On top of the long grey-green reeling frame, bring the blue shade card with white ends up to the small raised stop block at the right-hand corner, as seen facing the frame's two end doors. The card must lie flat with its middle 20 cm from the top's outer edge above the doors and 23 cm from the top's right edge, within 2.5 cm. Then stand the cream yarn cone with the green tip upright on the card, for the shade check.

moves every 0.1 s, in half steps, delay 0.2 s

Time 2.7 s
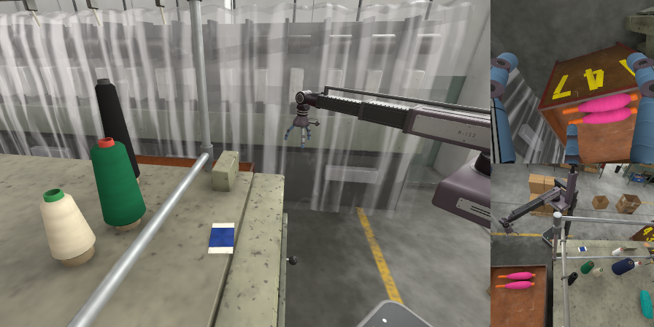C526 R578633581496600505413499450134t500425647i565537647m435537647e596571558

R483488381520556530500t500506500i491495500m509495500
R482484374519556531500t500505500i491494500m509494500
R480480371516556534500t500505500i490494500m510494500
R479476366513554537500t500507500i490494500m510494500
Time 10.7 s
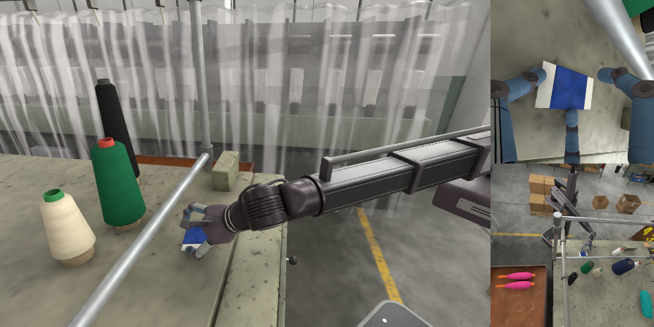C526 R470610369437563546526462589072t500455647i538522647m462522647e531571350

R502500577502562499500
R512500579502544499500
R523498583502520499500
R531498584502492499500
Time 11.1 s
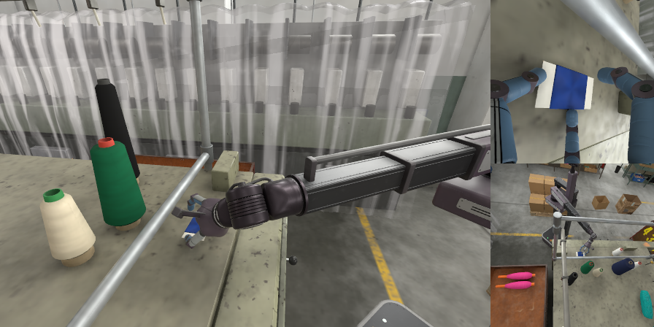C526 R470610378451563560547462579072t500456646i538522647m462522646e523571350

R535498585502472499500
R533498582502466499500m500501500
R528498576502470499500t500499500
R519500565502482499500
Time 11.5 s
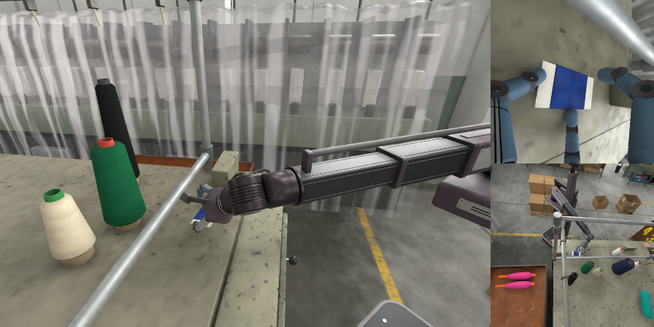C526 R474610391452563561550462578072t500455646i538522647m462522646e527571361

R511500551502490499500
R506500535t500500501
R503500519t500501501
hold
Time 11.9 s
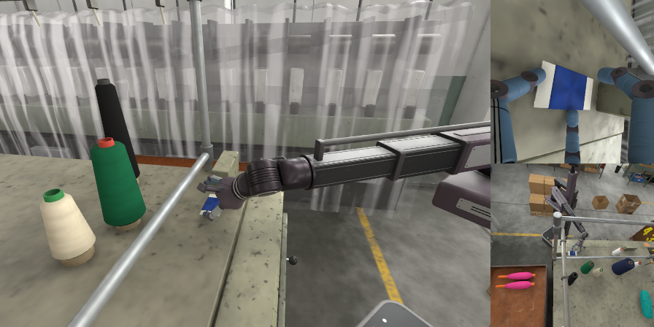C526 R477610401445563555539462584073t500455646i538522647m462522646e535572374

hold
hold
R501498507
R501498510
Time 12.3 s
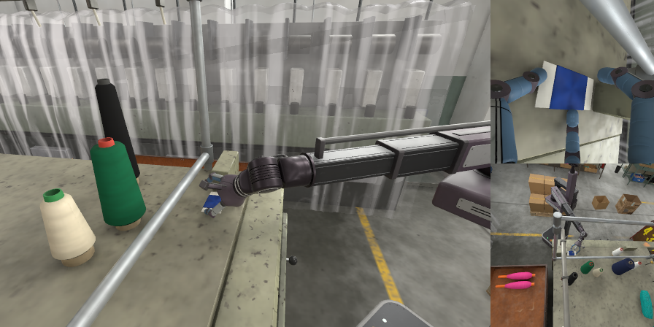C526 R477610403444563554539462584072t500456647i538522647m462522646e536571376

R502498512
R501496507503500500500t500500499
R497484497508496506500
R491468484514492514500
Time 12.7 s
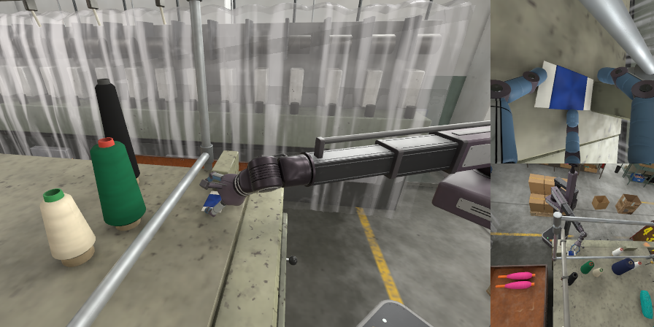C526 R478610405444562555539461584072t500456647i538522647m462522646e536572377

R480448464519482523500
R467436449525470529500
R457428440524462532500
R449428433523456533500
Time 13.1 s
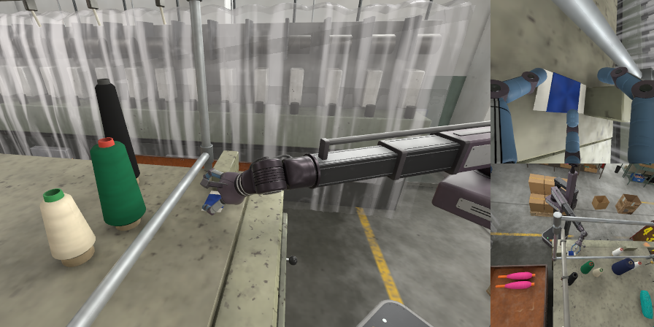C526 R475603401434551555536457583072t500456646i538522647m462522646e539571374

R445430429520452533500
R441432424516450531500
R436434415513450531500
R431436409512450529500
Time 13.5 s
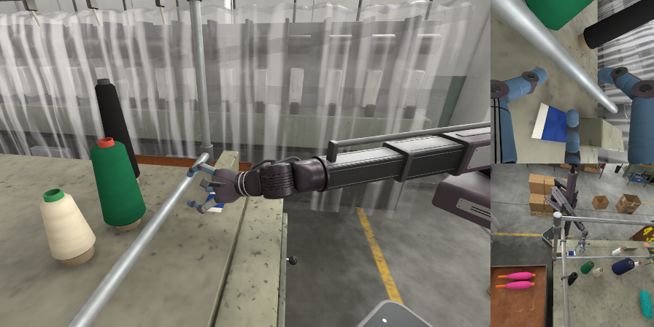C526 R465591389414532540523453585072t500456646i538522647m462522646e542571371

R425440401509450529500
R423446400506452526500
R425452401504452523500
R429458410501456520500
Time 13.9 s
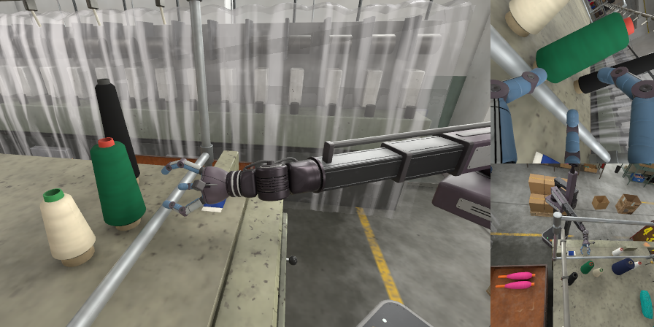C526 R453581372402515516506450587072t500456646i538522647m462522646e537571370

R443466430500462516500
R460476450500472513500
R477486473501482507500
R490492488
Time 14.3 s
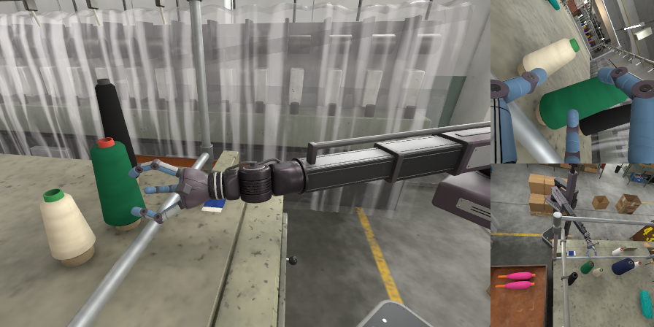C526 R443575359400505494492450586072t500456646i538522647m462522646e528571369

hold
hold
hold
Rt500482500i516509500m484509500
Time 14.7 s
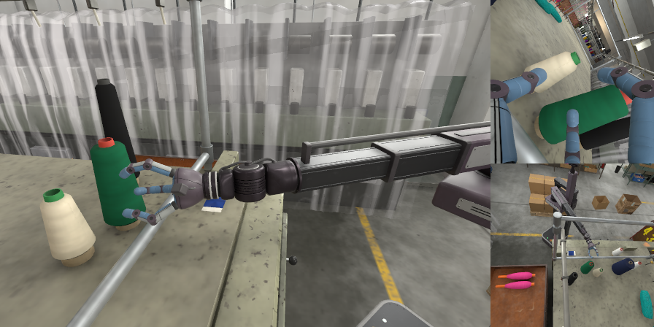C526 R442574357401504490490449586072t500456646i538522647m462522646e527571370

Rt500486501m484508500
Rt500479498i516509499m484509499
Rt500484498i516509497m484509497
Rt500486498i516509496m484509496
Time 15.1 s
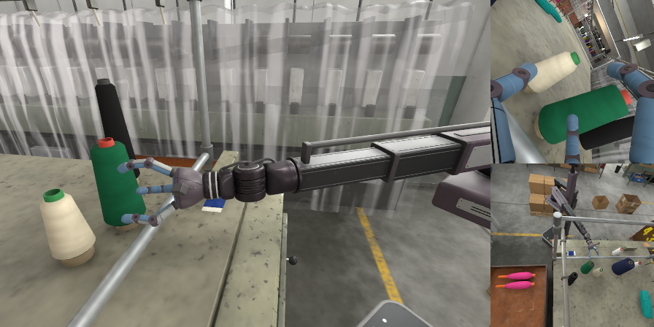C526 R442574357401504490490449586100t500442647i551529647m450529647e527571370

Rt500491499i514508496m487507497
Rt500493499i510506497m491505498
Rt500493499i507505498m493504498
Rt500494499i506504499m494504499
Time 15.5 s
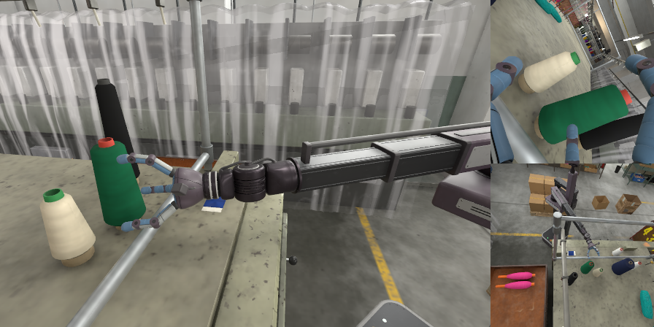C526 R442574357401504490490449586137t500426645i568539644m433539644e527571370

Rt500494499i505503499m495503499
Rt500493498i505503499m495503499
Rt500491497i505503498m495503498
Rt500490497i505503498m495503498
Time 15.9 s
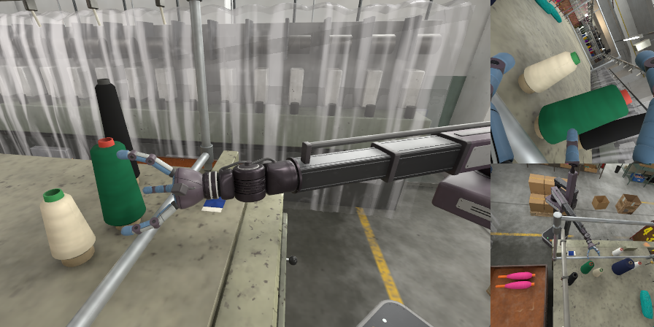C526 R442574357401504490490449586142t500417643i576544642m425543642e527571370

Rt500490496i505503497m495503498
R500504500t500490496i505503498m496502499
R500516500i505502498m496502499e500516500
R500532500t500496498i504502498m496502498e500532500
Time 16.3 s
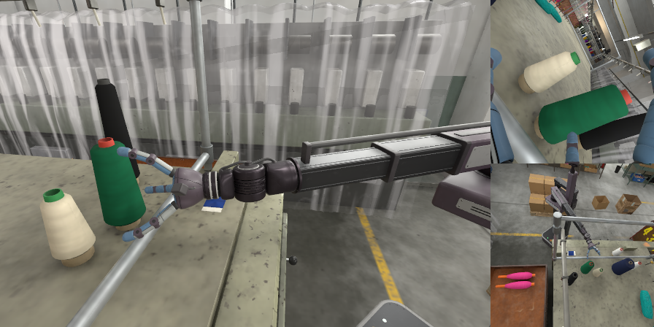C526 R442574357401504490490449586142t500404638i582548639m419547640e527572370

R500540500i503501498m495503497e500540500
R500536500e500536500
hold
hold
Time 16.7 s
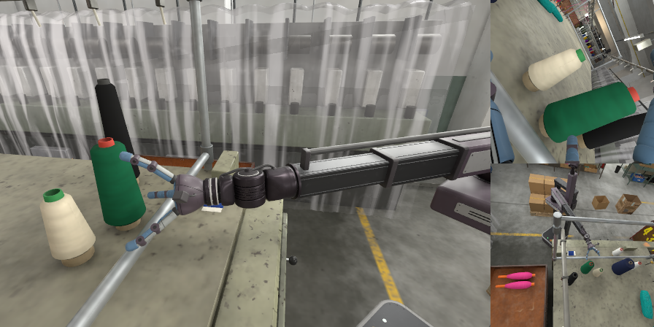C526 R442579357401504490490449586142t500400637i586549637m414549637e527575370

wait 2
Rt500503502i498499502m502499502
Rt500527515i484492511m514492510
Rt500561521i458479520m540476520
Rt500590511i441471518m557466518
